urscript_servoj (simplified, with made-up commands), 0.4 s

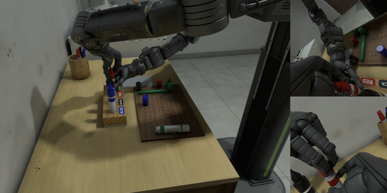R joints 19 16 -48 86 -36 -26 141, 571 19 827, 47 82 -33, 87 -50 1, 7, tips 14 25 104, 15 52 106, 5 37 53, -9 36 47, -19 35 43. L joints 75 13 -90 47 122 -75 -113, 570 20 874, 16 -16 -97, 69 73 -1, 16, tips 12 -24 104, 20 -52 105, 5 -52 105, -9 -36 47, -19 -35 43. Torso joints 735. Base. Camera 555 682 1195, -13 -83 -54, -99 16 -1
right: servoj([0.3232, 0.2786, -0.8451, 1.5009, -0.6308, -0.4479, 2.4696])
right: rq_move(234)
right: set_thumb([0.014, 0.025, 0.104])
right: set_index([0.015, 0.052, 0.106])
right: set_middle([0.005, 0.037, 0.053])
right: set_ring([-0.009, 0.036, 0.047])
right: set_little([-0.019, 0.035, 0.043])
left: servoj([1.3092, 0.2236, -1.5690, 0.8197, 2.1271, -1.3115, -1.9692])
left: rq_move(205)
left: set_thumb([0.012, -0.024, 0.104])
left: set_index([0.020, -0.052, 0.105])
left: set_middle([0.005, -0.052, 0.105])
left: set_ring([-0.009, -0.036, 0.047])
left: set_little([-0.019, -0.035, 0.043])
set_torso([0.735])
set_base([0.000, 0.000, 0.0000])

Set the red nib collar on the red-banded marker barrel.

right: servoj([0.3221, 0.2824, -0.8454, 1.5057, -0.6286, -0.4482, 2.4696])
right: rq_move(255)
right: set_thumb([0.015, 0.044, 0.098])
right: set_index([0.016, 0.032, 0.098])
right: set_middle([0.006, 0.037, 0.054])
right: set_little([-0.018, 0.035, 0.043])
left: servoj([1.3655, 0.4063, -1.7054, 1.2045, 2.0199, -0.8312, -1.1504])
left: rq_move(182)
left: set_thumb([0.012, -0.020, 0.104])
left: set_index([0.020, -0.056, 0.105])
left: set_middle([0.005, -0.056, 0.106])
left: set_little([-0.018, -0.035, 0.043])
